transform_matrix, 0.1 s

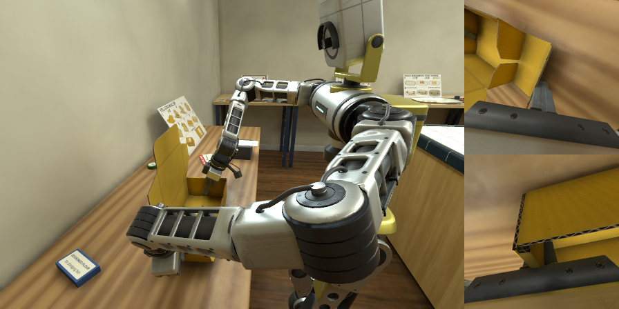R 480 -88 25, 41 0 -91, 0 100 0, 9. L 474 271 66, 1 -49 -87, -15 86 -49, 0. Base. Camera 302 670 517, 9 -91 -40, -100 -9 -1
right matrix: -0.911 -0.003 0.413 0.480 -0.003 1.000 0.001 -0.088 -0.413 -0.001 -0.911 0.025; gripper: 0.009
left matrix: -0.989 -0.150 0.006 0.474 -0.133 0.860 -0.493 0.271 0.069 -0.488 -0.870 0.066; gripper: 0.000
base: 0.000 0.000 0.000

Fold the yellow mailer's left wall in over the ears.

right matrix: -0.908 -0.002 0.420 0.481 -0.001 1.000 0.002 -0.088 -0.420 0.001 -0.908 0.020; gripper: 0.007
left matrix: -0.999 -0.047 -0.003 0.475 -0.040 0.890 -0.454 0.245 0.024 -0.453 -0.891 0.082
